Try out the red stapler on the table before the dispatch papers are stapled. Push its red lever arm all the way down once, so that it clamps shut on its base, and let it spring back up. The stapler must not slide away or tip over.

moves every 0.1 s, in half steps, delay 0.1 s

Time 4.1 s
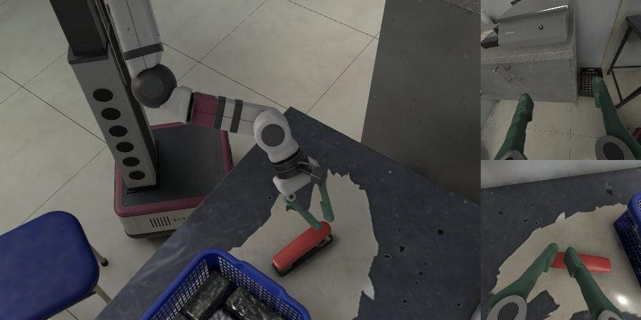C555 R525744380543575450414517451016e444693429 L537712601577552463459496409100e437697627

R464432542500500500540
R467454538500500502540
R480476523500500502540
R493492508502500500540
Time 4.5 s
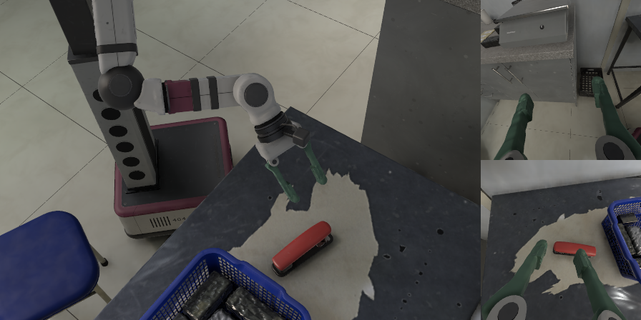C555 R517728390544575450415517451052e432686422 L537712602577552463459496409100e437697627

R498498502502500500539
hold
hold
hold
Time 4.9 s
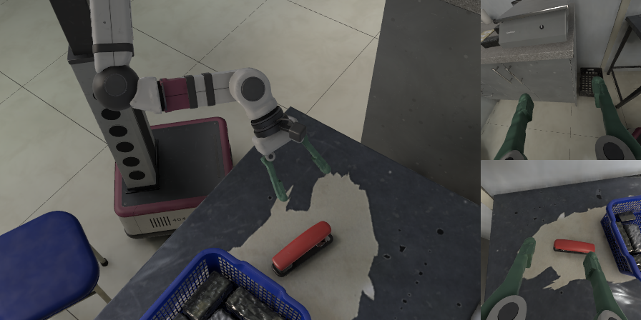C555 R516727391544575450415517451084e431684421 L537712601577552463459496409100e437697627

hold
hold
hold
hold
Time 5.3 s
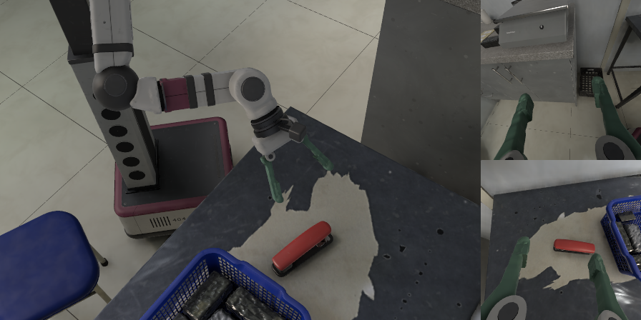C555 R516727391544575451415517451100e431684421 L537712601577552463459496409100e437697627

hold
hold
hold
hold
